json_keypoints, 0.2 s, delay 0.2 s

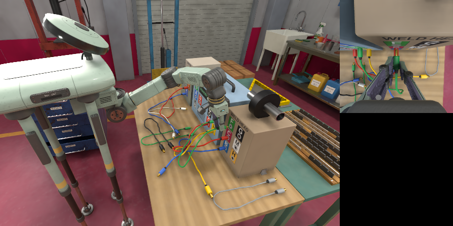R 580 -449 1039, 27 -8 -96, -27 -96 0, 15. Base. Camera 63 -882 1549, 41 71 -57, 86 -50 0
{"arm": {"points": [547.7, -440.1, 1153.9, 585.0, -432.7, 1038.7, 575.7, -466.1, 1038.8]}, "base": [0.0, 0.0, 0.000]}

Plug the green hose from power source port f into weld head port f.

{"arm": {"points": [555.3, -442.7, 1152.8, 591.1, -442.0, 1037.8, 585.8, -461.5, 1037.8]}}
